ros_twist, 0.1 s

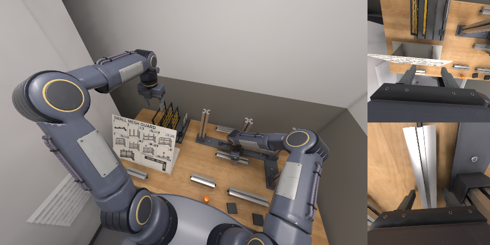R 529 -179 30, 0 -28 -96, 100 0 0, 70. L 475 311 402, 0 0 -100, 1 -100 0, 65. Base. Camera 48 25 840, 63 20 -75, 31 -95 0

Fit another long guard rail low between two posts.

right_twist: {linear: {x: 0.001, y: -0.004, z: -0.020}, angular: {x: 0.00, y: 0.00, z: 0.00}}
right_gripper: {position: 0.070}
left_twist: {linear: {x: 0.000, y: 0.000, z: 0.000}, angular: {x: 0.00, y: 0.00, z: 0.00}}
left_gripper: {position: 0.065}
cmd_vel: {linear: {x: 0.000, y: 0.000}, angular: {z: 0.00}}
